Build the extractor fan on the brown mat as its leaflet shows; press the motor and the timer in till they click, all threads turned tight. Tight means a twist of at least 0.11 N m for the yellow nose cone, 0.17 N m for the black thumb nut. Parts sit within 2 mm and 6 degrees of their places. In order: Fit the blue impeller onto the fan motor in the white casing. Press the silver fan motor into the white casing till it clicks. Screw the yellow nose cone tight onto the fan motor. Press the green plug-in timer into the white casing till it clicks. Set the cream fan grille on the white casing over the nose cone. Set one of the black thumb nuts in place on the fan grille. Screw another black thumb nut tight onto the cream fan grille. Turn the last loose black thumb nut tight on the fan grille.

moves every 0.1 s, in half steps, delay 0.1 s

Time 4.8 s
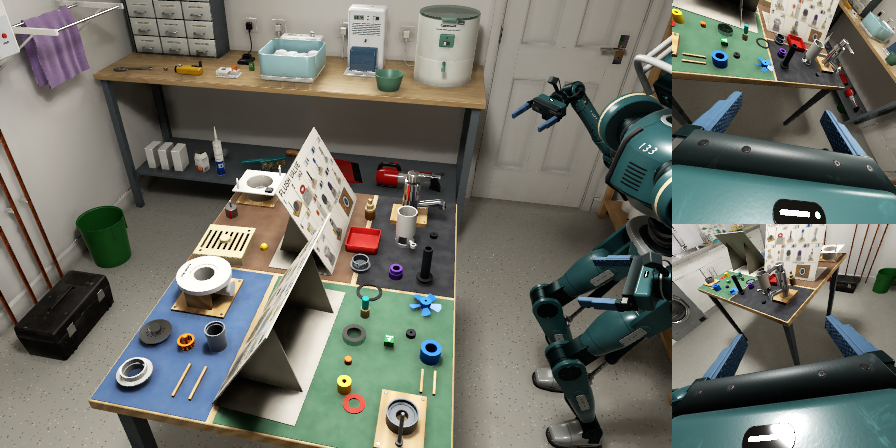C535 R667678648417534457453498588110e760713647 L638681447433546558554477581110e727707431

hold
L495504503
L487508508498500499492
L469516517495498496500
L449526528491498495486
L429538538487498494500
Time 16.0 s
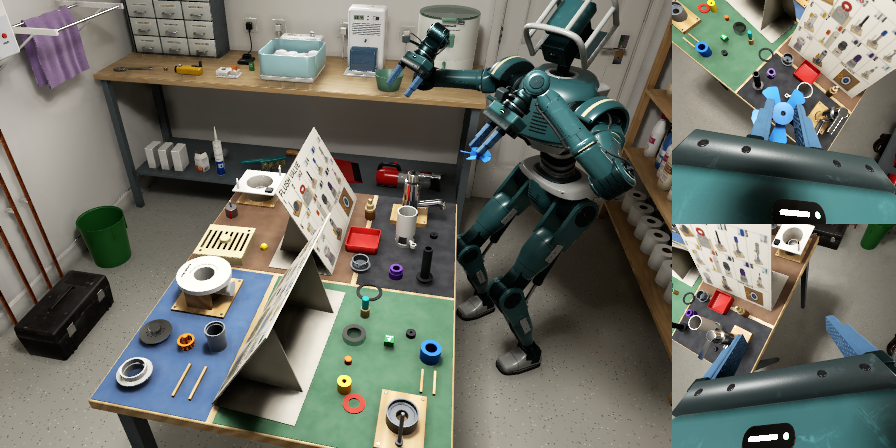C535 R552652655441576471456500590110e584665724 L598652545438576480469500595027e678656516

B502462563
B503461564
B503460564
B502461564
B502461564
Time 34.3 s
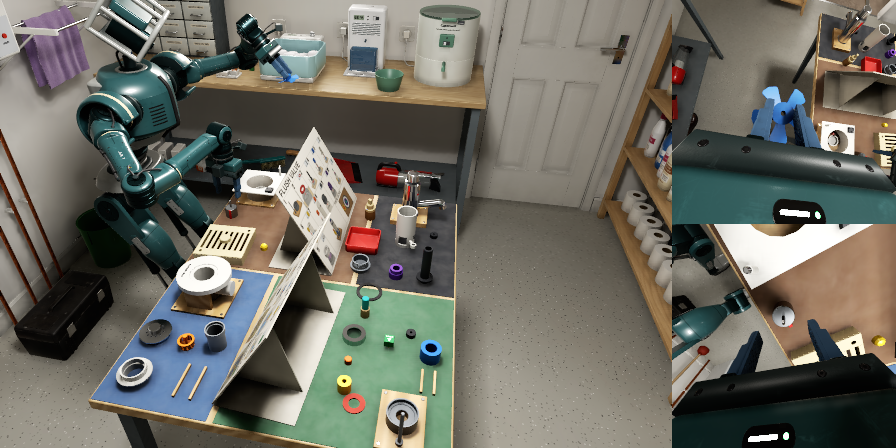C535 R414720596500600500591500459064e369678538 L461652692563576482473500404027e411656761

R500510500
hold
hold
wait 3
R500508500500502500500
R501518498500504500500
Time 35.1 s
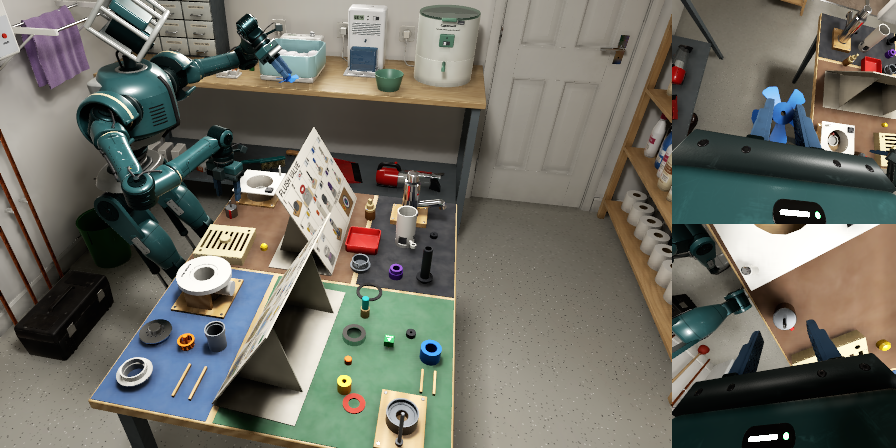C535 R415721596500600500591500459061e369678538 L461652692563576482473500404027e411656761

R503530499500504500500
R502540501500504500500
R499546502
R500542500500502500500
R500532500
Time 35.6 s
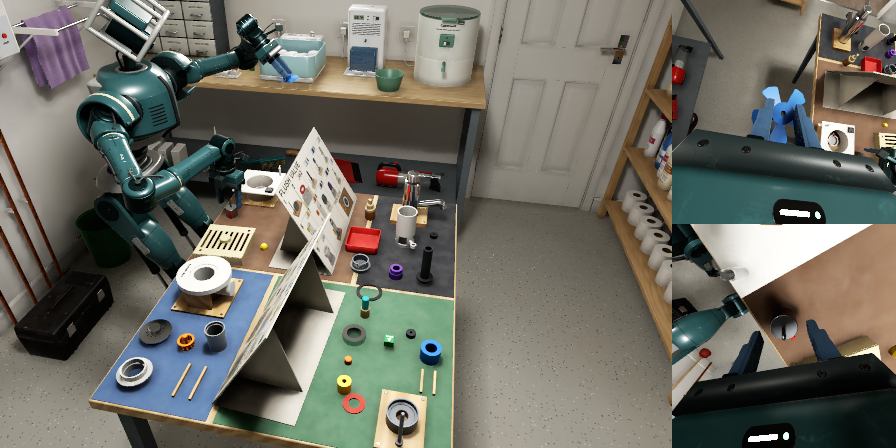C535 R415731596500600500590500456061e367683538 L461652692563576482473500404027e411656761

R500520500
R500510500
hold
hold
R500498500500500500460
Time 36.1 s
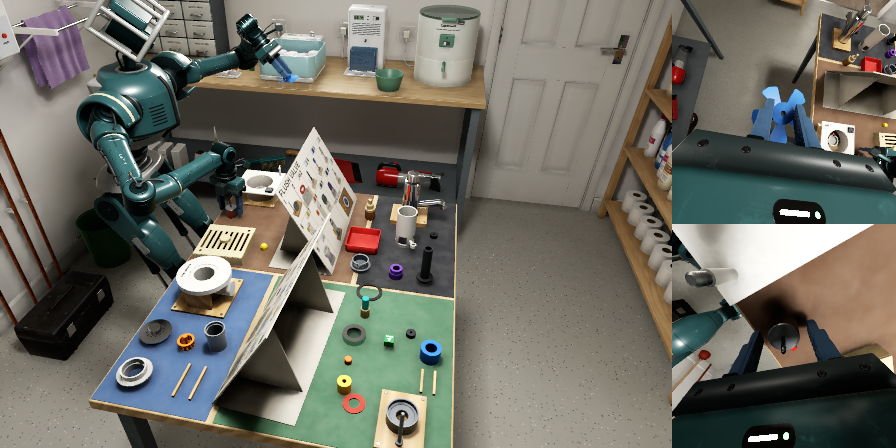C535 R415735596500600500590500456061e367684538 L461652692563576482473500404027e411656761

R500498500500500500460
R500500500500500500460
R500500500500500500460
R500500500500500500460
hold
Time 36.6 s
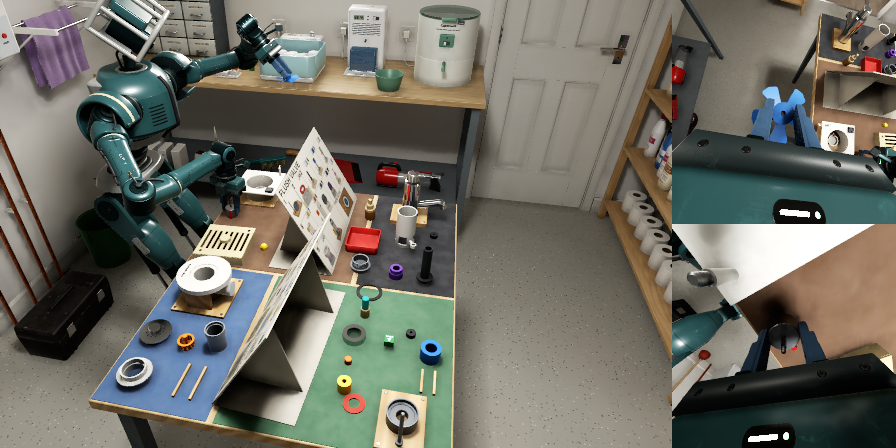C535 R415735596500600500590500456039e367684538 L461652692563576482473500404027e411656761

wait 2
R500494500
R500484500
R504466501499496496500
R507454504501490492500
R512438510500478485500
R516424516499468477500
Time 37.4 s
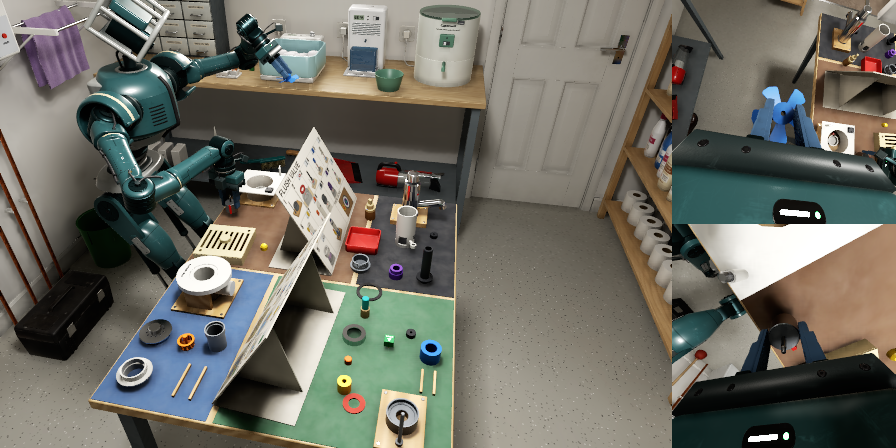C535 R416727597504600500592496461039e368680538 L461652692563576482473500404027e411656761

R522416522496458467500
R529414528491450462500
R533416534487446460500
R536424539486444464500
R540442546484444472500
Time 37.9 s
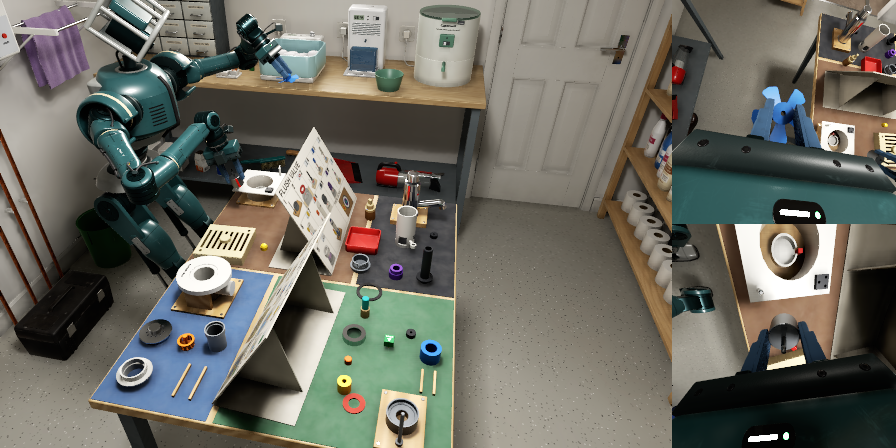C535 R423704604536593502593464506039e373671538 L461652692563576482473500404027e411656761

R542464553480444483500
R541492557481446500500
R536516558480450517500
R525536548481456532500
R516544536483460541500
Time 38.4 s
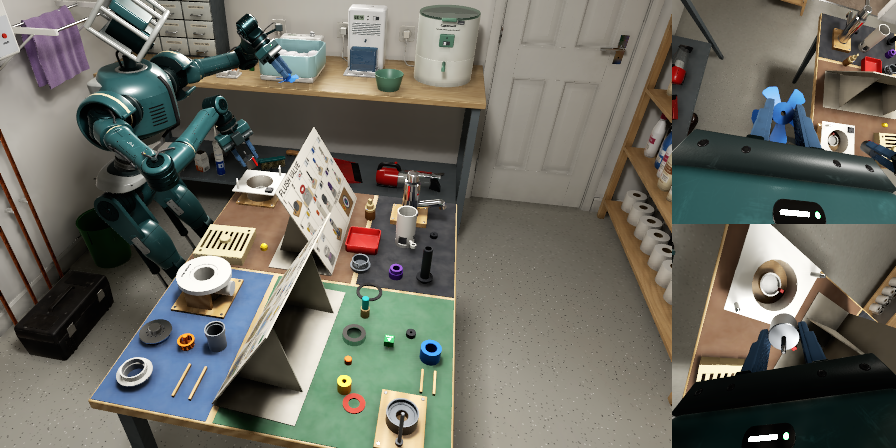C535 R434700619534594506576469557039e387668551 L461652692563576482473500404027e411656761

R510550528487464540500
R509550526491470535500
R505552516494478525500
R503554511497486516500
R501548504499494508500
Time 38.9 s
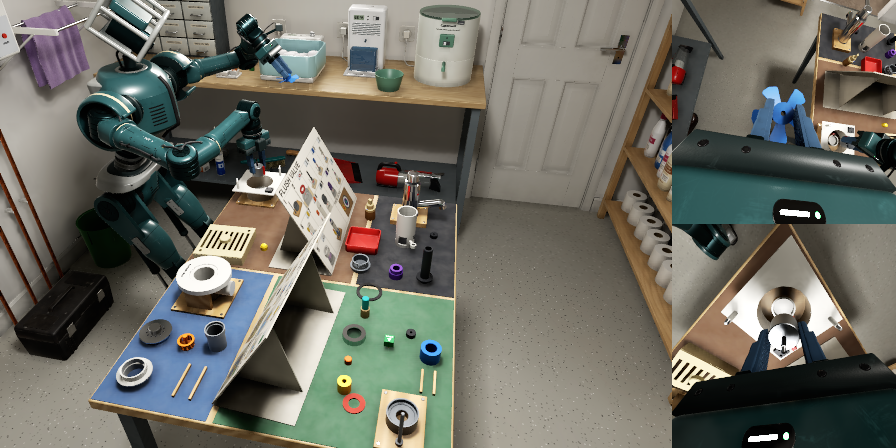C535 R436715626502600501562498578039e395671564 L461652692563576482473500404027e411656761

R502540501
R500528500
R500516500
R500506500
hold
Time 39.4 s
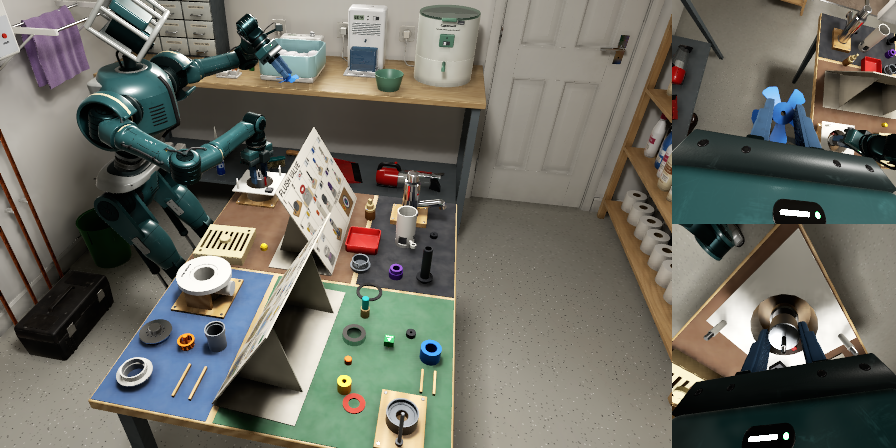C535 R436724626500600500561500579039e394674564 L461652692563576482473500404027e411656761

hold
R500500500
R499502502500498500500
R499506502
R499508502
R500510500
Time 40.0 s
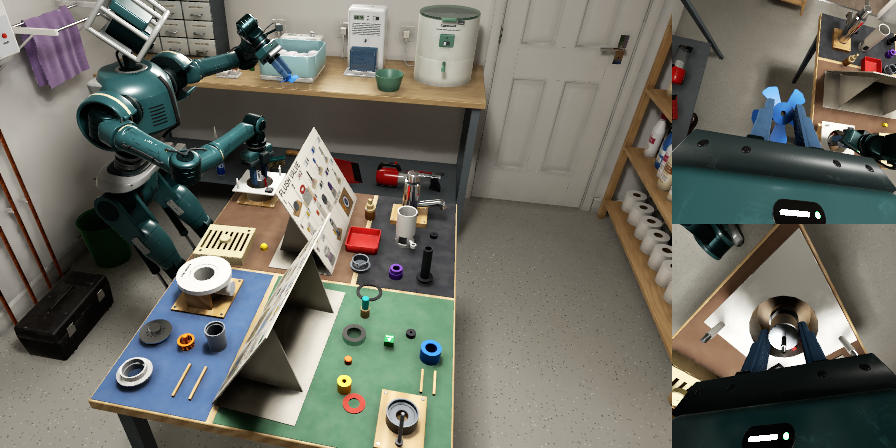C535 R436725627500600500560500580039e394675564 L461652692563576482473500404027e411656761

R500510500
R500510500
R500508500
R500508500
R500510500
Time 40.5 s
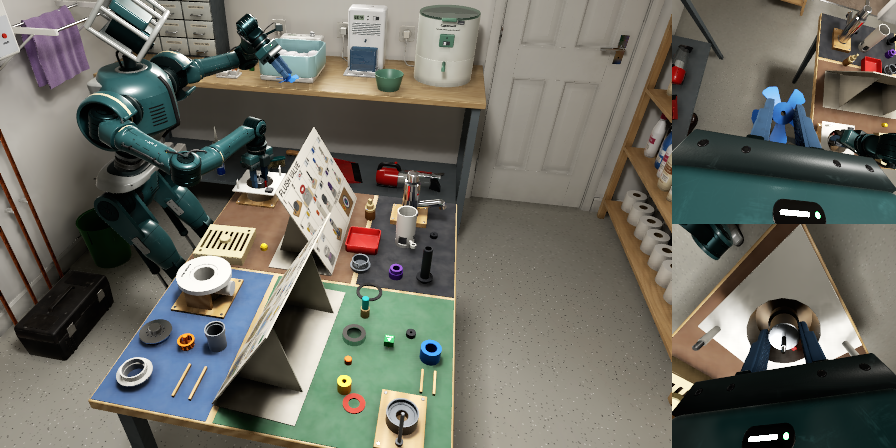C535 R436728627500600500560500580039e394676565 L461652692563576482473500404027e411656761

R500510500
R500510500
R500514500
R500500500
hold
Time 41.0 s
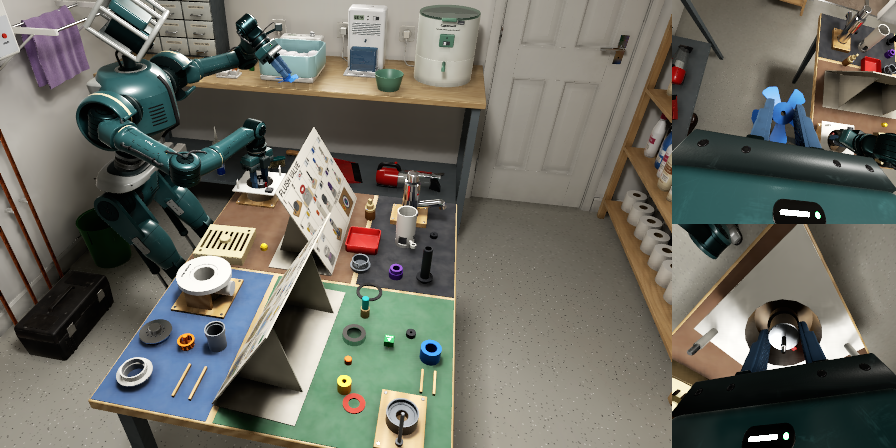C535 R436729627501600500560499580039e394677565 L460652692563576482473500404027e411656761

hold
hold
hold
hold
R497500501
R496502501
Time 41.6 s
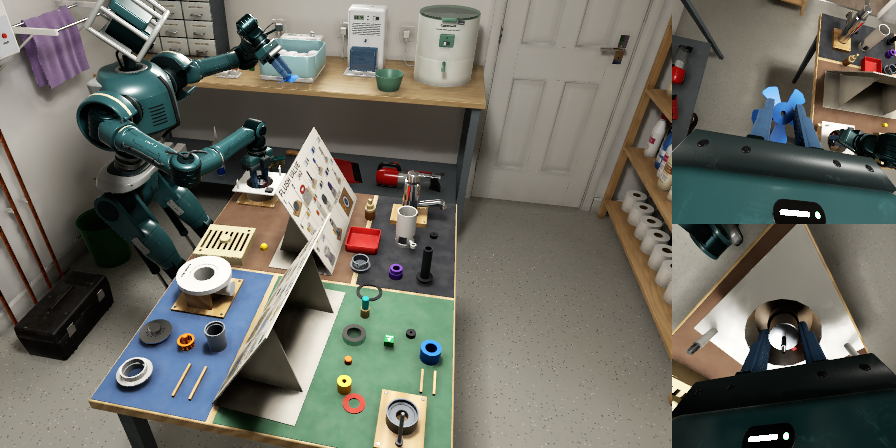C535 R436729627500600500560500580039e394677565 L461652692563576482473500404027e411656761

R494504500
R497506497
hold
R501506496
R503502497
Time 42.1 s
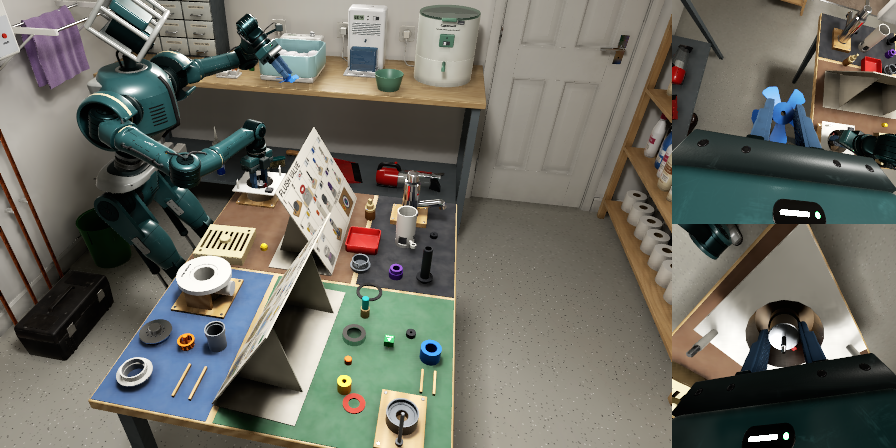C535 R436730626500600501560500580039e394677564 L461652692563576482473500404027e411656761

R505502497
R506502500
R506502502
R505502504
R505502506501500498500
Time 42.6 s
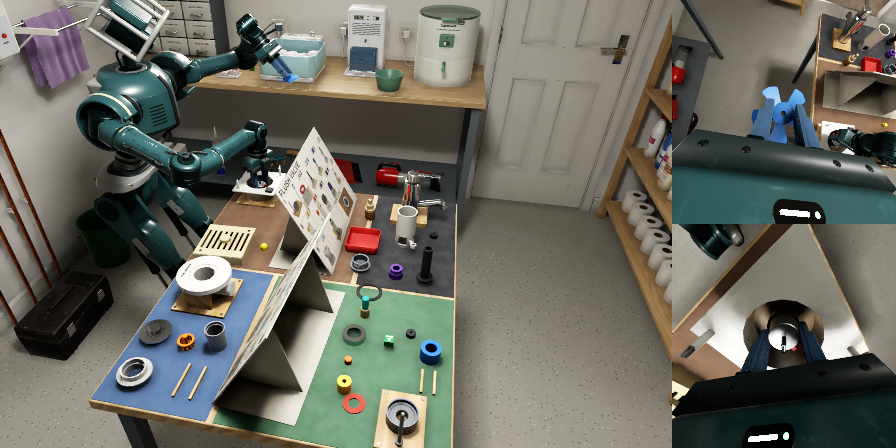C535 R436731626499600500560501580039e394677565 L461652692563576482473500404027e411656761

R505502506
R502502507
R500502506
R498502506
R496502505
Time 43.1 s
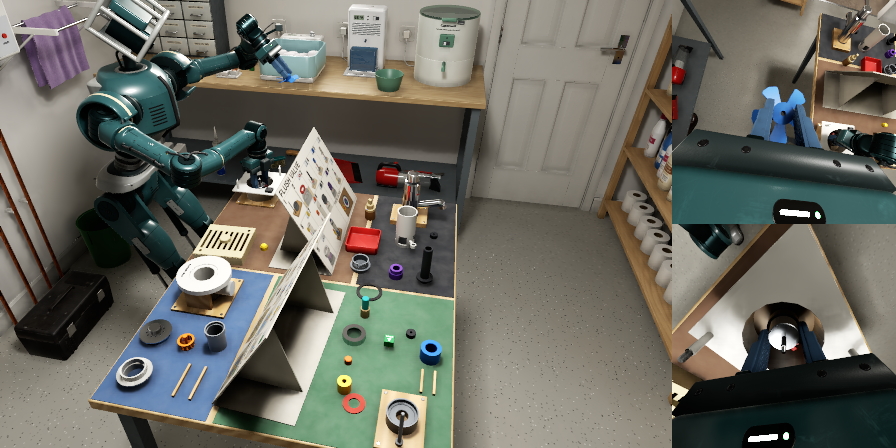C535 R436731627500600500560501580039e394678565 L461652692563576482473500404027e411656761

R495502503
R496502501
R496502499
R497504497
hold
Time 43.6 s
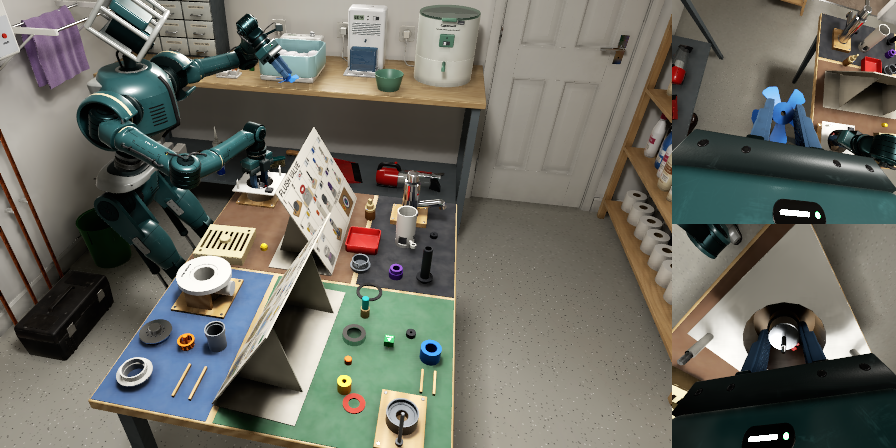C535 R436732626501600501560499580039e393678564 L461652692563576482473500404027e411656761

hold
R500504500
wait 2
R500504500
R500508500
R500512500
R500518500
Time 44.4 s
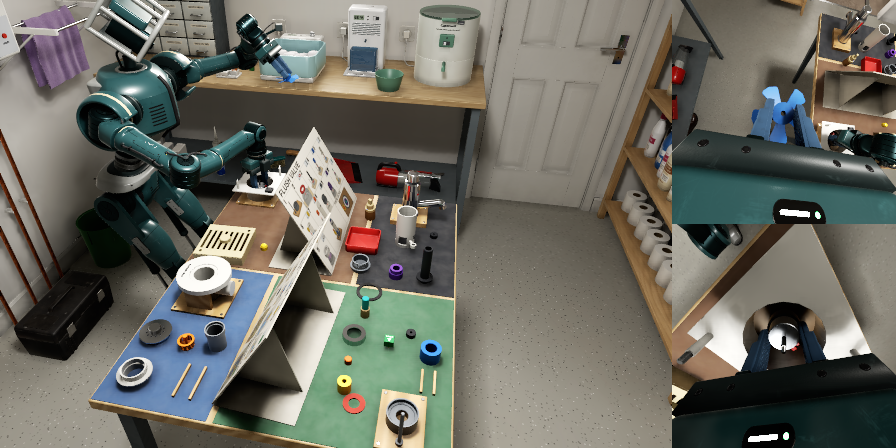C535 R436732626500600500560500580039e393678564 L461652692563576482473500404027e411656761

R500522500
R500526500
R501528498
R503500499500500500500
R501500498
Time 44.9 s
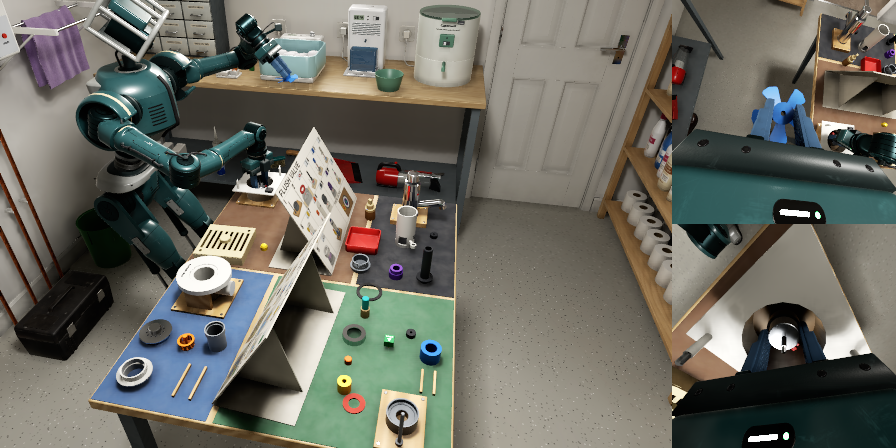C535 R436732626500600500560500580039e394678565 L460652692563576482473500404027e411656761

hold
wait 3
R500496500502500501500
R500494500
hold
hold
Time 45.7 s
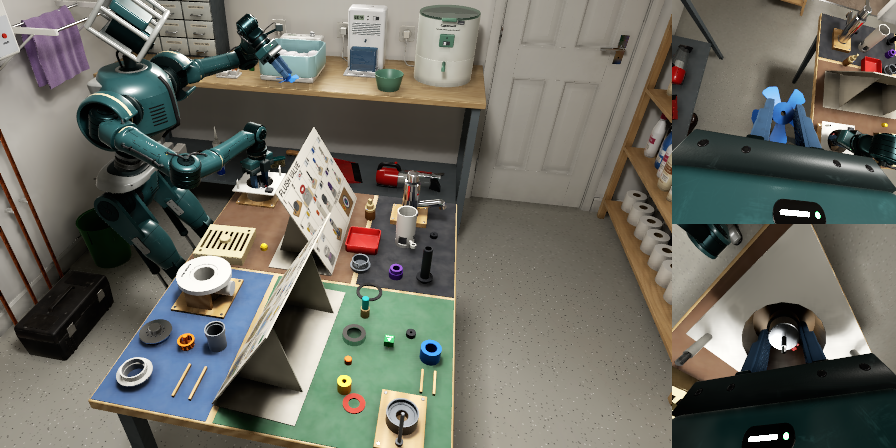C535 R436732626500600500560500580039e393678564 L461652692563576482473500404027e411656761

R500492500
R500490500
hold
hold
R500498500500500500500
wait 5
R498496499
R498490499
R501482498500500500510
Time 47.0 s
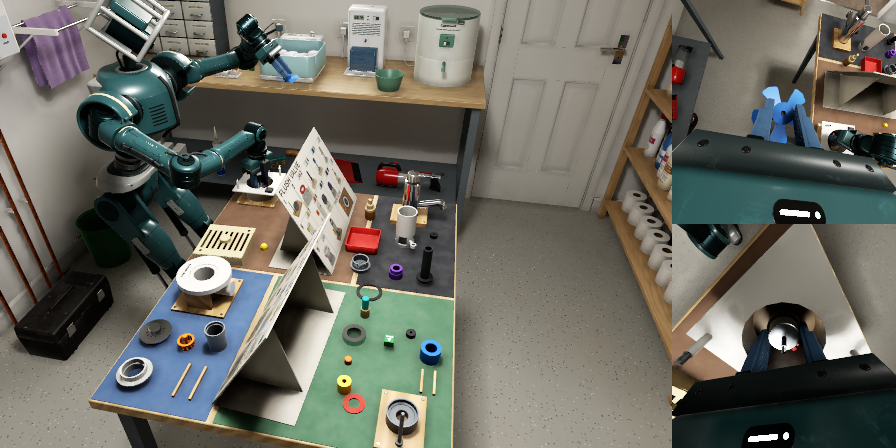C535 R436732626500600500560500580039e393678564 L461652692563576482473500404027e411656761

R501468498
R498448499500500500511
R498446499500504500500
R501432496501514498500 L501504496
R500416494500526494500 L495510488502504501500
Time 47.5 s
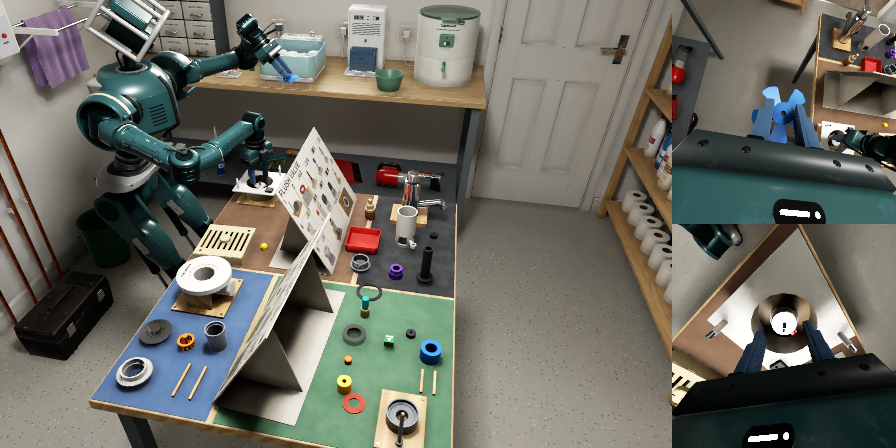C535 R436718626501600501564498577052e394672563 L461653692563576482473500404027e411656761

R502404492499542489500 L489520475504508501500
R504394489500560485500e502432488 L486536460506512502500
R505388485504572480500e495414482 L481550441508516502500
R503382484507576479500e487406481 L475562427508520501500
R504384482511578478500e480400483 L470570417508522501500
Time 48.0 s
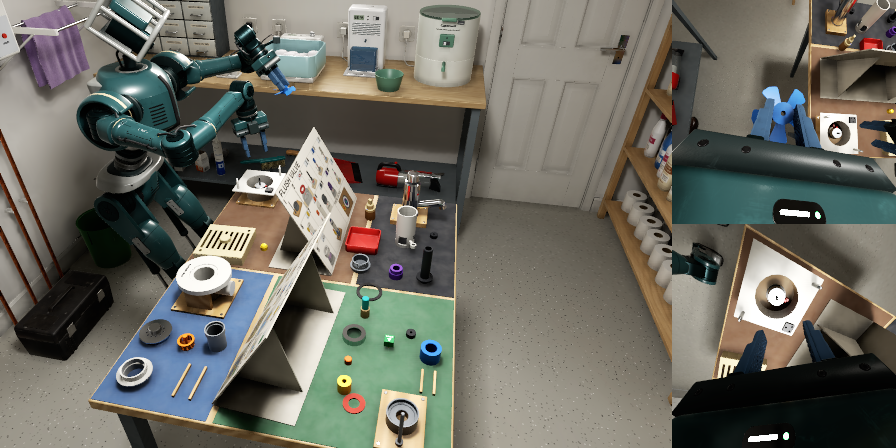C535 R437688623517598499594484529052e394652559 L456664679559578479460505408027e415659755

R504394474514578477500e473422479 L471574413508524502500
R503408459518576476500e469446473 L472572411506526502500
R500434439520576477500 L469574412504528499500
R500456416522576476500 L468574410501528498500
R497478396527574475500 L468572410499528502500
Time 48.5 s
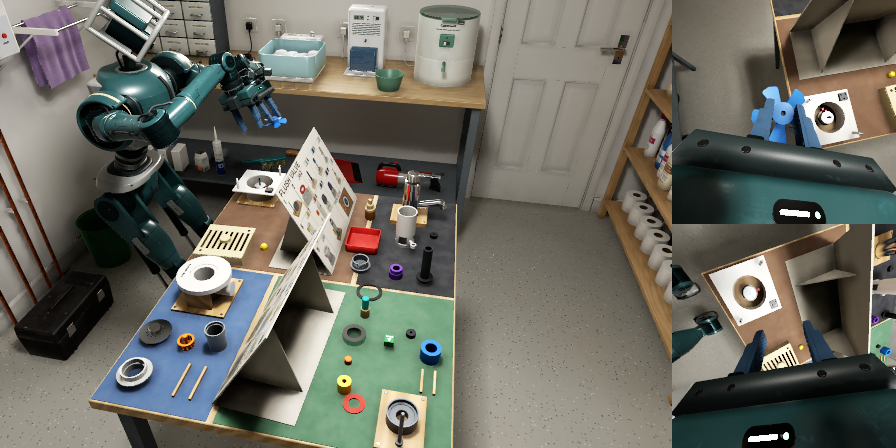C535 R438666608537593496582465455052e383639548 L448684654553579469439510421027e421669742

R496496387529572476500 L468572410498530506500
R497514392533570475500 L467572412496530507500
R498532407536570474500 L469572419495528509500
R498556426538568474500 L472570428495526509500
R501574446538564474500 L478564443494522506500
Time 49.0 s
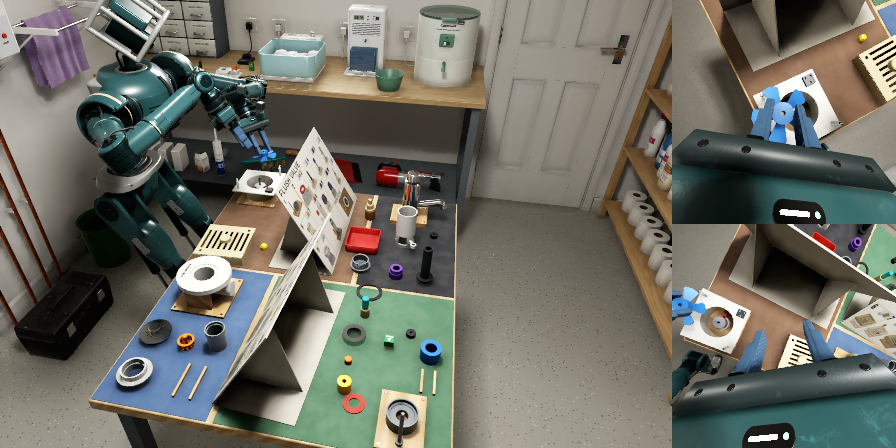C535 R437672581556583494525476406052e361650530 L439705631537581455420503440027e423680729

R501580465534554477500 L486554460494514505500
R501572477531542483500 L492540479497508501500
R500552485523530488500 L497526491
R500530494513518492500 L499514497
R501512498 L499506502
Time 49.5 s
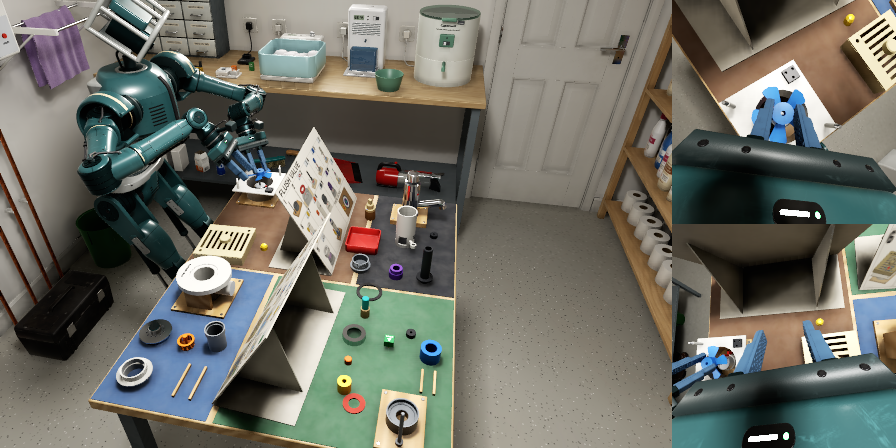C535 R437688575565575492488499401052e351660526 L437715624532580450416500446027e421686726

hold
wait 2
L500500500
L496500499
L494500498499500497500
L494500498
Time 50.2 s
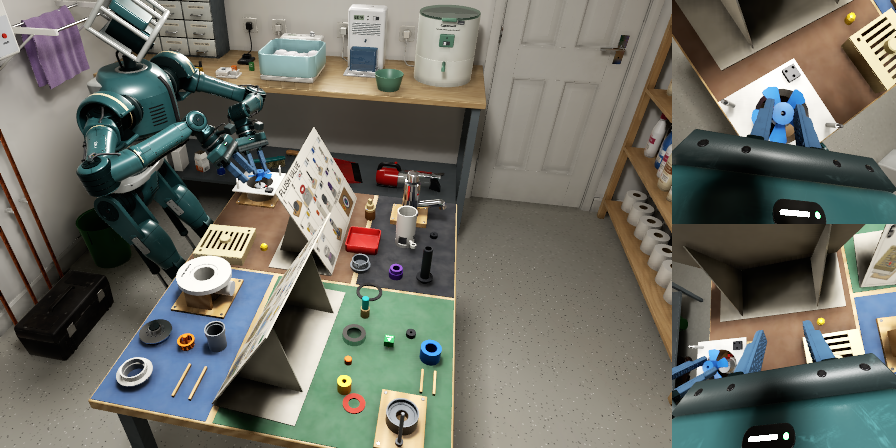C535 R437689575565575492488500401052e351660526 L437715625532580450416501446027e421687727

L496502501499500497500
L497506501
L500510500
L500512500
L500512500
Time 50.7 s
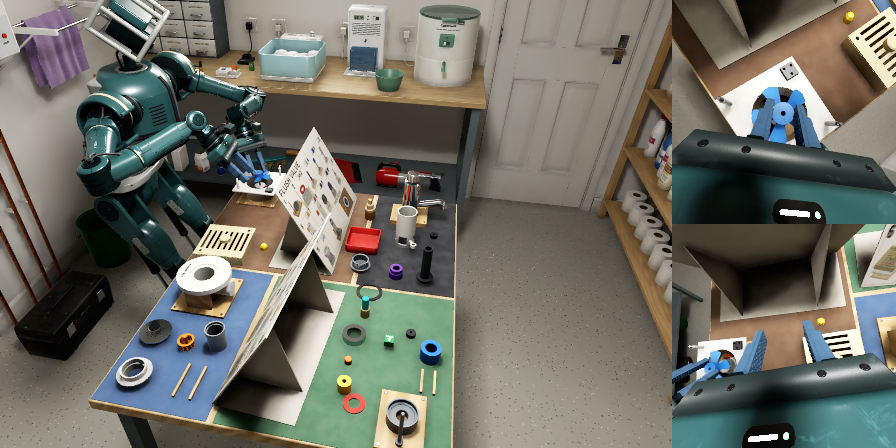C535 R437689575565575492488500401052e351660526 L436716624534579449416501446027e420688727

L502510501
L500510500
L500510500
L500510500
L502512501
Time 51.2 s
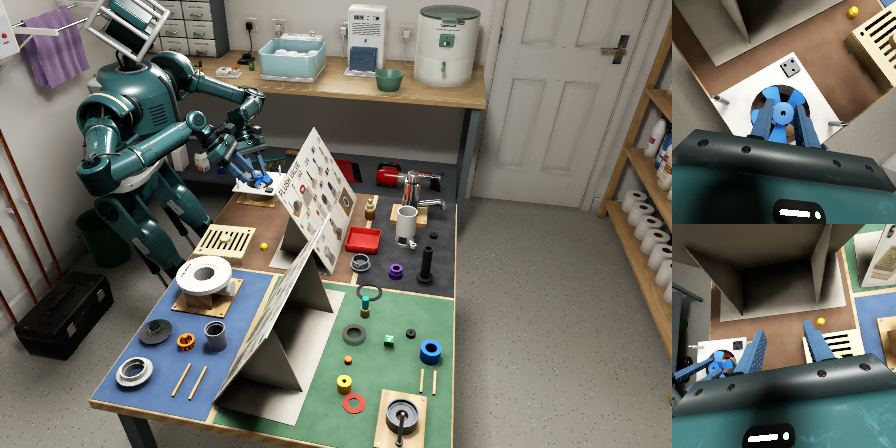C535 R437689575565575492488500401052e351660526 L436719624534579449416501446027e419689727

L499512502
L499510502
L499512502
L499512502
L499512502
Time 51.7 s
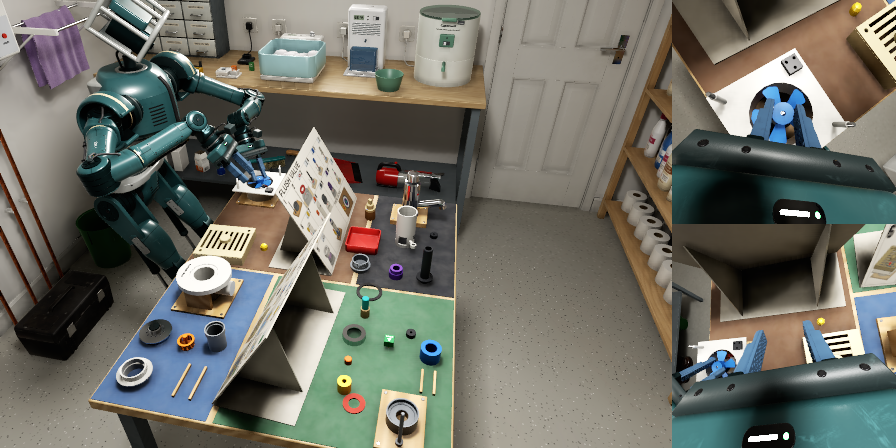C535 R437689575565575492488500401052e351660526 L436722624534579449416501446027e419691728

L499512502
L501510503
L501512503
L500500500
hold
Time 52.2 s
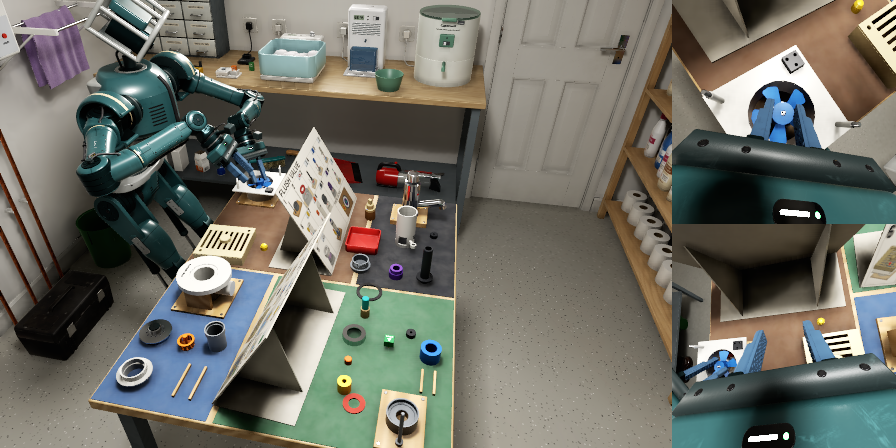C535 R437688575566575492488500401052e351660526 L436724624534579449415501447027e418691728

hold
hold
hold
hold
R501504498495494503500 L499500502
R502508494487486506500 L499500502500500500504
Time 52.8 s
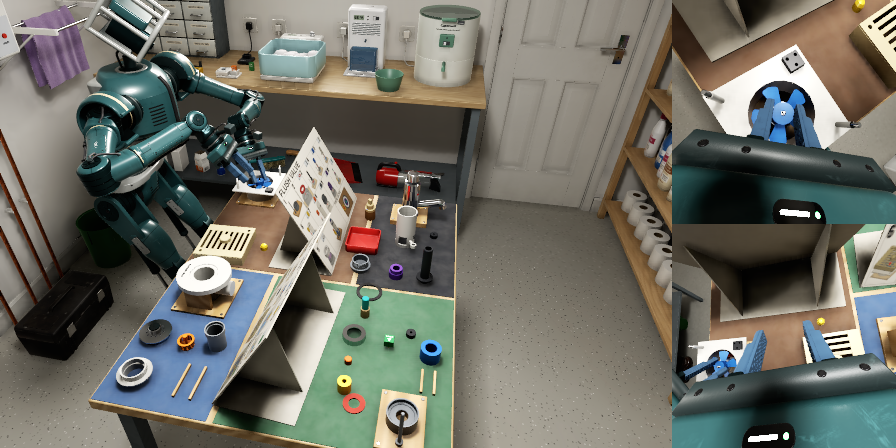C535 R437689575565576492490498401052e351660526 L436724624534579449416501446027e418691728

R506514489477474512500 L499498502
R507520485468460515497 L499494504500500500510
R508526482460448519500 L499484510
R509532478457438522500 L501472517503496499504
R510534476457432522500 L509462537505488497500
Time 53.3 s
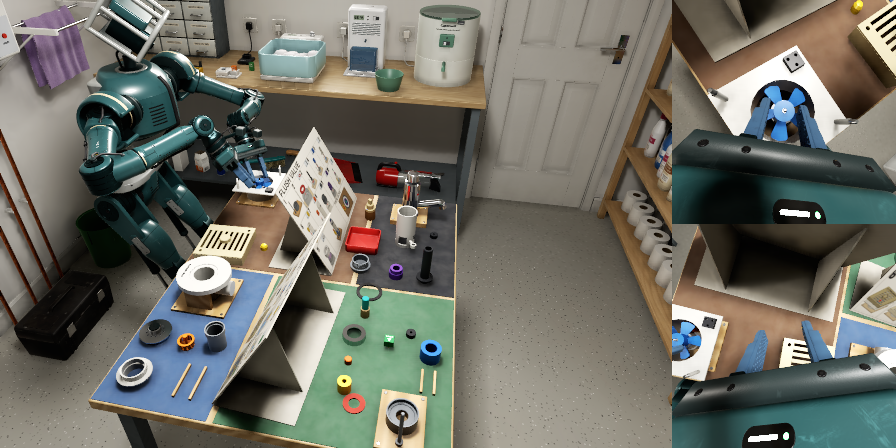C535 R440695570556582491532469411049e352659526 L436720627535579450416502445040e419690729

R510532476457430522500 L515456557505482497500
R509532478459430523500 L528454578506474495500
R510532476462428521497e513492504 L537454594506468494500
R510532474464426520500 L541456603504464495500
R510532476466424521500 L543456608501464496500
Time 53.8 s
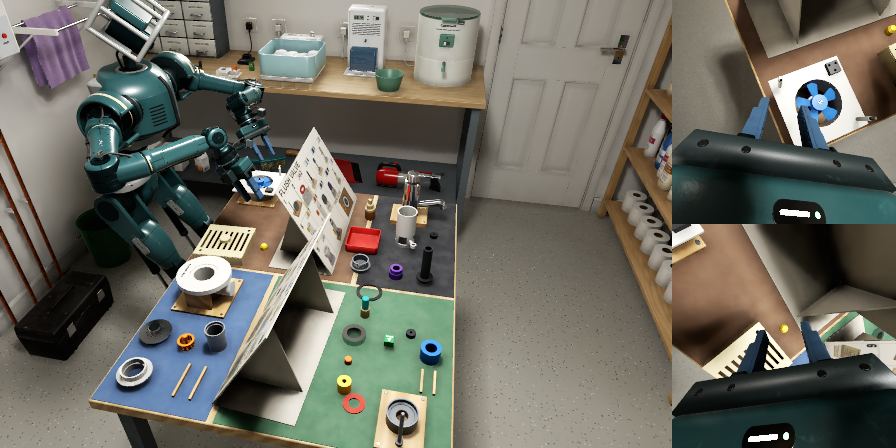C535 R442704563544590492584456468046e355659527 L444708649549580465433508426040e417683742

R509532478468424521500 L544456611501464498500
R510532476470424522500 L543456610498464499500e469466572
R510532474472422521500 L541456608494466500500e462462574
R510532476475422519496 L541456603492468499500
R507532477479422521500 L538462592490472497500
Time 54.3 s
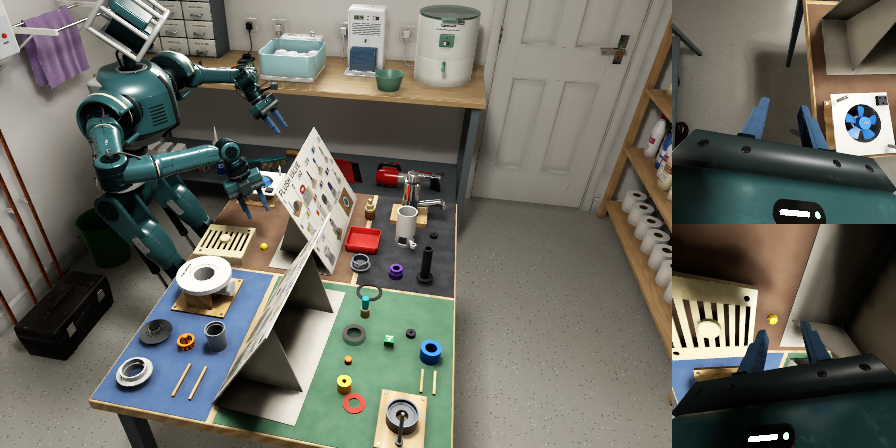C535 R445714556530595493586476545042e360659529 L455695679559578479461505408040e408673762

R509530478482422524500 L531468575490478497500
R509530478486424525500 L521478553494484498500
R506532481492426527500 L513486531497490497500
R503532484498438525500 L506494514
R502532488503450524500 L503498505
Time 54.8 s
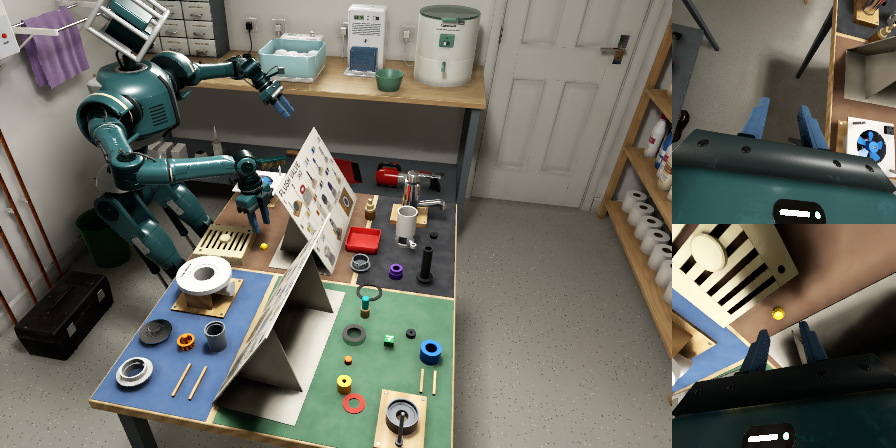C535 R447722551510599497540498592042e369661534 L460690692563575483474500404040e400670770

R501532492503464518500
R502530494503478511500
R501524496
R500516500500498500500
R500508500
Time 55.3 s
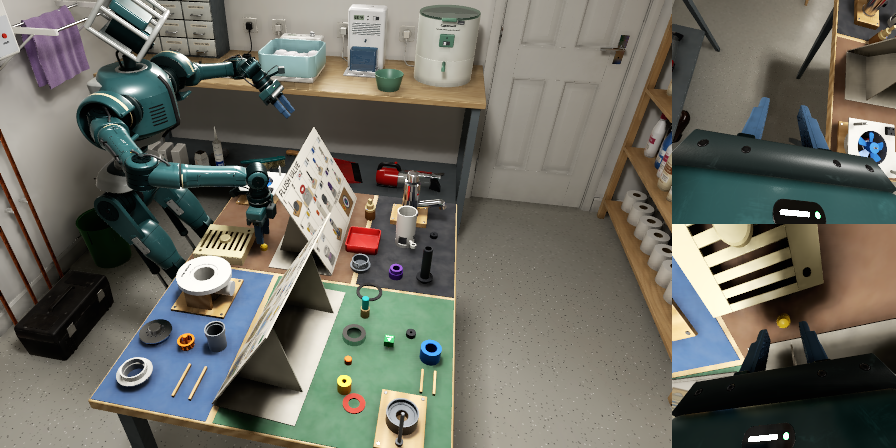C535 R447729549500600500522500598042e374664538 L461690692563575483474501404040e400670770

hold
hold
hold
R498508499
R497518501499500502500
R497528501
